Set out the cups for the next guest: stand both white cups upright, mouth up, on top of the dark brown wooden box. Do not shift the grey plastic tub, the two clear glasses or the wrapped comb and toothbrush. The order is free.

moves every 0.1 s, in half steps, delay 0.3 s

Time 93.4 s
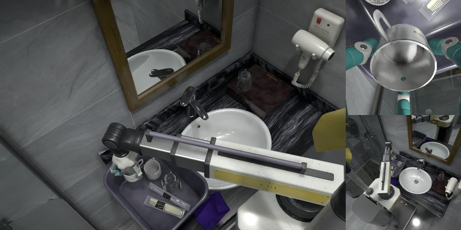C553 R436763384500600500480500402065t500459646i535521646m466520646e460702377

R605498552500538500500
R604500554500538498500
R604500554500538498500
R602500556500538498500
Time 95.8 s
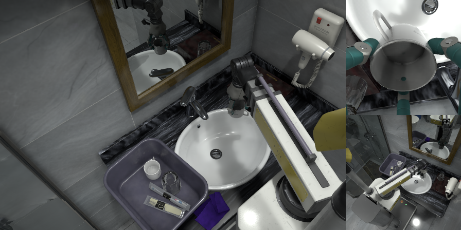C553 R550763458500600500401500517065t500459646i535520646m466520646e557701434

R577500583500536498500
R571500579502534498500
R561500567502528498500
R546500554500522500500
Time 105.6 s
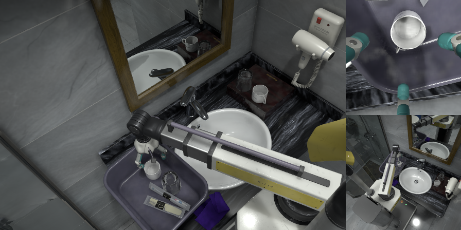C553 R452771402500600501401500512092t500446647i547527647m453527646e475710391

hold
R500504500
R500518500e500518502
R500534500e500534502
R500550500e500544502
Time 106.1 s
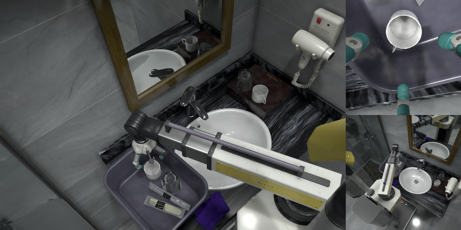C553 R450771401500600501401500512092t500446647i547527647m453527646e473710391

R500558500e500548502
R500562500e500548502
R500560500e500548502
R500552500e500548502
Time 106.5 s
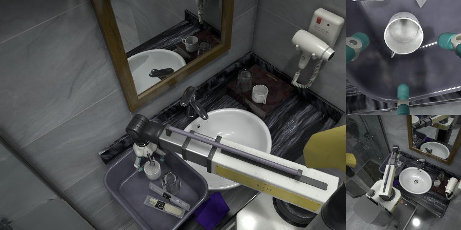C553 R450778401500600501401500512092t500446647i547527647m453527646e473715391

R502536500e500536502
hold
hold
hold
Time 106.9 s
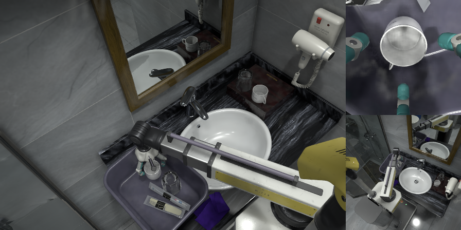C553 R450788401500600501401500512092t500446647i547527647m453527646e473725391

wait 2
R500504500
R500518500e500518502
R500536500e500534502
R500550500e500546502
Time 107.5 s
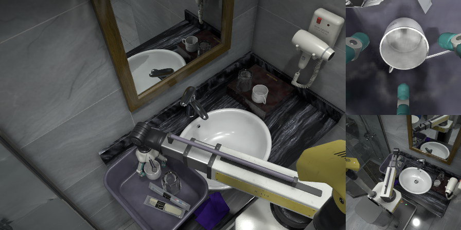C553 R450789401500600501401500512092t500446647i547527647m453527646e473727391

R500552500e500550502
R500542500e500542502
R500524500e498524502
hold
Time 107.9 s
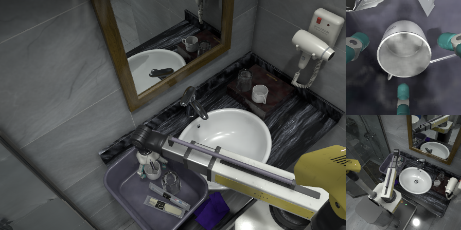C553 R450795401500600501401500512092t500446647i547527647m453527646e473733391

hold
Rm501499500
Rt500504500i497498500m504498501
Rt500507500i494496500m507496500
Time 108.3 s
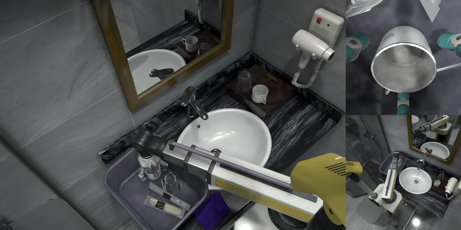C553 R450800401500600501401500512092t500446647i547527647m453527646e473739391

Rt500510500i491494500m509495500
Rt500511500i490494500m510494500
Rt500511500i490494500m509495500
Rt500503499i495498499m505497499
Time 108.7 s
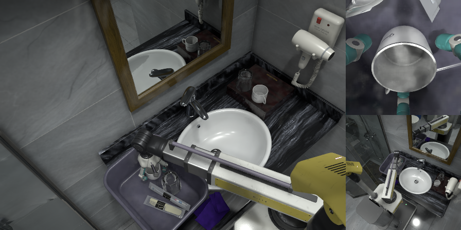C553 R450800401500600501401500512083t500450647i543525647m458524647e473739391

Rt500508498i487493497m513493497
Rt500516495i477487492m523487492
Rt500520494i474485490m527485490
hold
Ri475486491m525486491
hold
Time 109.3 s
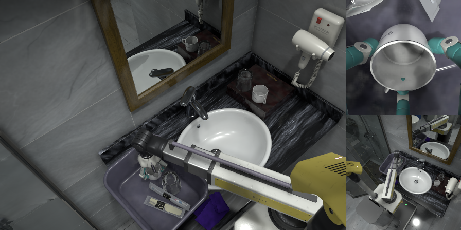C553 R450800401500600501401500512065t500459646i535520646m465520646e473739391

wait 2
R500492500e500492502
R500482500e500482502
R500468500e500468502
R500454500e500460502
R500444500e500452502
R500438500e500450502
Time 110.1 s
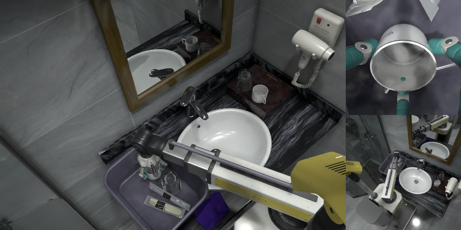C553 R450799401500600501401500512065t500460646i535520646m465520646e473737391

R500438500e500452502
R500438500e500452502
R500438500e500452502
R500436500e500452502
